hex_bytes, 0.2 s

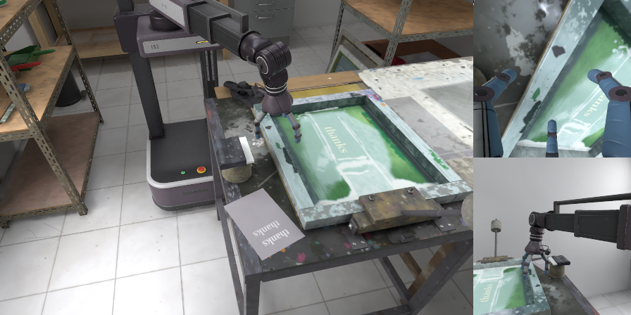R 122 604 785, 15 98 10, 97 -17 18, 124, tips 0 -70 147, 61 35 147, -60 35 146. Camera 678, -1 68 74, 100 2 0

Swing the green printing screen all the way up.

7EF7CB8FA800800800201800800800800800800800800800
